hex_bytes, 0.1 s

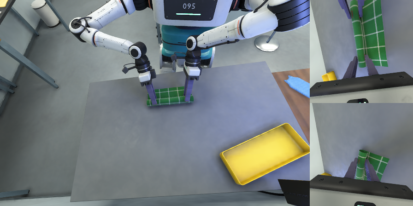R -80 663 344, 17 84 -51, -4 52 85, 31. L 87 663 353, -12 84 -52, -5 52 85, 31. Base. Camera 694, -10 89 44, 99 11 0

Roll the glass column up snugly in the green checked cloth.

8008008008097FF800A4C800800800800800800A48800800800
